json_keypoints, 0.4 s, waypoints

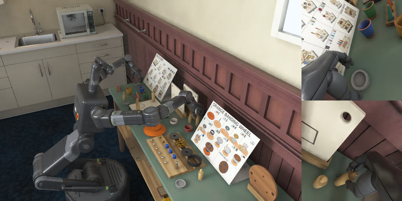R 746 -293 80, 0 0 -100, 100 -9 0, 16, tips 15 34 123, 25 65 125, 6 65 125, -10 40 58, -21 39 53. L 571 506 45, 0 0 -100, -57 82 0, 69, tips 15 -5 124, 24 -89 125, 6 -89 125, -10 -41 66, -22 -39 60. Base. Camera -83 -1590 1120, 30 81 -51, 93 -37 -4
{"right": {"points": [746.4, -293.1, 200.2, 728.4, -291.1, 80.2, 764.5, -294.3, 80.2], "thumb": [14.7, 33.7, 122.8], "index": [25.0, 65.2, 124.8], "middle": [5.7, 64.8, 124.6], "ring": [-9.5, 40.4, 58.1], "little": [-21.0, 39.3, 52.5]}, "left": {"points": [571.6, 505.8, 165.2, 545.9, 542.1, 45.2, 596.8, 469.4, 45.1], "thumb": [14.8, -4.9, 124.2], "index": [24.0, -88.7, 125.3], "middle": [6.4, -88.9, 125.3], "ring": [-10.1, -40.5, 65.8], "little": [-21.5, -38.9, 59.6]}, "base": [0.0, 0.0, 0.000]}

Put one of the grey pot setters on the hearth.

{"right": {"points": [743.2, -293.3, 215.0, 732.6, -291.9, 95.0, 754.2, -293.8, 95.0], "thumb": [18.7, 57.6, 112.8], "index": [21.7, 51.3, 119.9], "middle": [5.8, 50.8, 118.6], "ring": [-10.5, 41.4, 56.1], "little": [-20.9, 40.1, 51.6]}, "left": {"points": [571.5, 505.6, 165.3, 545.8, 542.0, 45.3, 596.8, 469.2, 45.2], "thumb": [14.9, -4.4, 124.1], "index": [24.0, -89.2, 125.2], "middle": [6.4, -88.4, 125.2], "ring": [-10.2, -40.6, 65.8], "little": [-21.6, -38.8, 59.4]}, "base": [-0.1, -0.1, 0.000]}
